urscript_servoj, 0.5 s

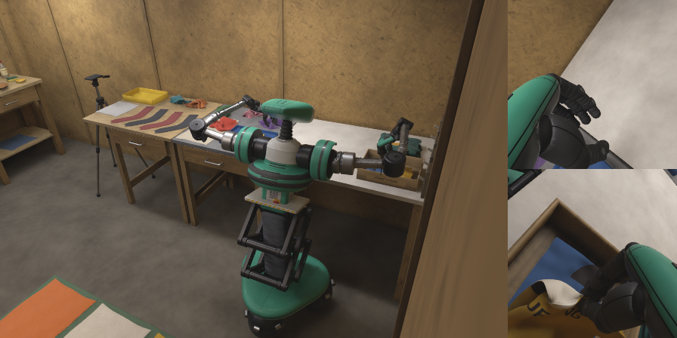R joints 117 82 -92 90 119 -94 -81, 467 -425 101, 3 -16 -99, 0 99 -16, 0, tips 16 37 124, 21 51 126, 6 49 126, -13 47 122, -28 49 109. L joints 66 98 -26 131 107 -58 4, 448 247 201, 14 -10 -99, -80 57 -17, 29, tips 15 -25 124, 21 -69 125, 4 -69 125, -13 -69 122, -28 -71 109. Torso joints 141. Base. Camera -1395 -652 1164, 74 42 -53, 46 -89 -5
servoj([2.0405, 1.4398, -1.6079, 1.5638, 2.0715, -1.6351, -1.4064]) # right
rq_move(255) # right
set_thumb([0.016, 0.037, 0.124]) # right
set_index([0.021, 0.051, 0.126]) # right
set_middle([0.006, 0.049, 0.126]) # right
set_ring([-0.013, 0.047, 0.122]) # right
set_little([-0.028, 0.049, 0.109]) # right
servoj([1.1438, 1.7064, -0.4568, 2.2838, 1.8719, -1.0138, 0.0651]) # left
rq_move(178) # left
set_thumb([0.015, -0.025, 0.124]) # left
set_index([0.021, -0.069, 0.125]) # left
set_middle([0.004, -0.069, 0.125]) # left
set_ring([-0.013, -0.069, 0.122]) # left
set_little([-0.028, -0.071, 0.109]) # left
set_torso([0.141])
set_base([0.000, 0.000, 0.0000])

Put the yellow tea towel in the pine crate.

servoj([1.9227, 1.4404, -1.6429, 1.5848, 2.2566, -1.4763, -1.4538]) # right
set_thumb([0.019, 0.065, 0.111]) # right
set_index([0.019, 0.031, 0.116]) # right
set_middle([0.005, 0.038, 0.120]) # right
rq_move(179) # left
set_thumb([0.015, -0.024, 0.124]) # left
set_base([0.000, 0.000, 0.0002])
